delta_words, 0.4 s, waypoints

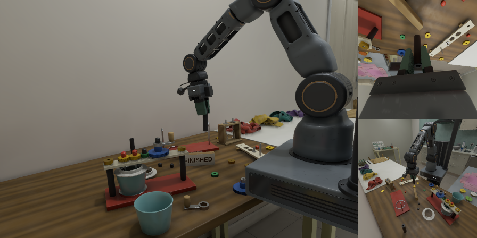R 87 148 884, 12 99 -8, 54 0 84, 19. Base. Camera 365, -1 19 98, 100 6 0

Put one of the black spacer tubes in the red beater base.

R right 27 up 28 away 144 ccw 4 close 6 B500500500
